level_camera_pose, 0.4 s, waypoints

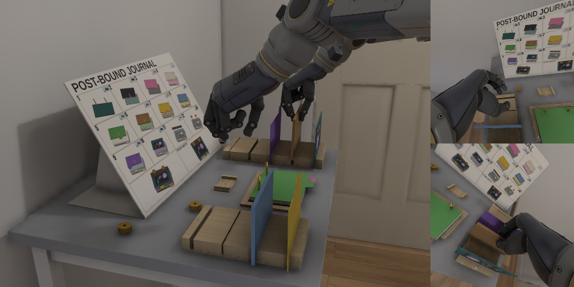R 201 297 1006, 1 100 0, -95 0 31, 1, tips 15 38 125, 24 54 126, 6 54 125, -10 41 57, -22 41 52. L 30 223 679, 2 94 34, 100 -1 -2, 26, tips 15 -27 124, 24 -68 125, 6 -67 125, -10 -40 66, -22 -39 60. Base. Camera 414, -1 34 94, 100 3 0
R550574502501600500405500531001t500500500i500500500m500500500r500500500l500500500 L507556420502594534600499498026t500500500i500500500m500500500r500500500l500500500 B500500500

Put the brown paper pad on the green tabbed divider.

R550551502501600500405501531000t501515495i497489496m499495497r500502499 L508556420502594534600499498026
